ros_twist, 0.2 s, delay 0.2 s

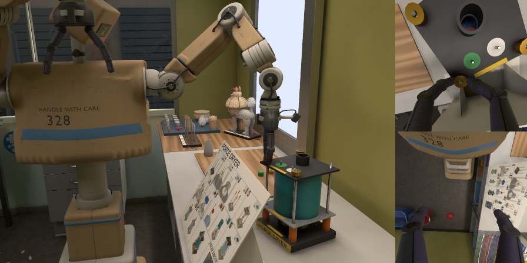R 282 46 524, 0 0 -100, 0 100 0, 126, tips 0 -74 146, 0 74 147. L 234 553 240, 0 0 -100, 97 -23 0, 18, tips 0 17 145, 0 -18 146. Base. Camera 1141 190 576, -95 16 -26, 17 99 -2

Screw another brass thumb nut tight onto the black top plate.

right_twist: {linear: {x: 0.000, y: 0.000, z: 0.000}, angular: {x: 0.00, y: 0.00, z: 0.00}}
right_gripper: {position: 0.126}
right_thumb: {thumb_x: 0.000, thumb_y: 0.000, thumb_z: 0.000}
right_index: {index_x: 0.000, index_y: 0.000, index_z: 0.000}
left_twist: {linear: {x: 0.000, y: -0.001, z: 0.001}, angular: {x: -0.01, y: 0.00, z: -0.12}}
left_gripper: {position: 0.003}
left_thumb: {thumb_x: 0.000, thumb_y: 0.000, thumb_z: 0.000}
left_index: {index_x: 0.000, index_y: 0.000, index_z: 0.000}
cmd_vel: {linear: {x: 0.000, y: 0.000}, angular: {z: 0.00}}
